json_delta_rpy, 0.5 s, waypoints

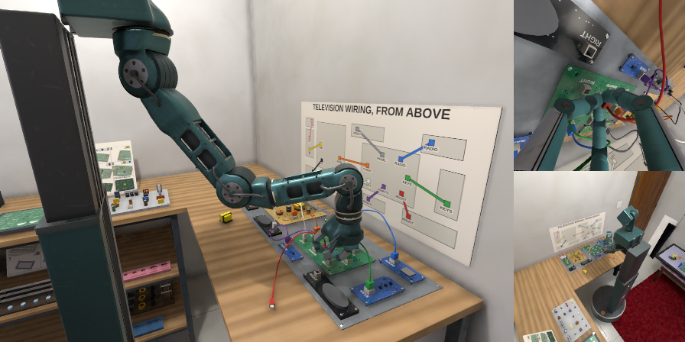R 491 -206 861, 4 56 -83, 2 83 56, 2, tips 0 -2 151, 11 6 151, -11 6 151. Base. Camera 53 -727 1294, 39 87 -28, 90 -42 -5

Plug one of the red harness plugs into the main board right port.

{"arm": {"position": {"x": 8.1, "y": -0.3, "z": -1.6}, "rotation": {"roll": -0.2, "pitch": -0.1, "yaw": -0.1}, "grip": 0.14, "thumb": {"thumb_x": 0.0, "thumb_y": 5.9, "thumb_z": -3.4}, "index": {"index_x": -34.9, "index_y": -16.9, "index_z": -29.9}, "middle": {"middle_x": 34.9, "middle_y": -17.9, "middle_z": -30.0}}}
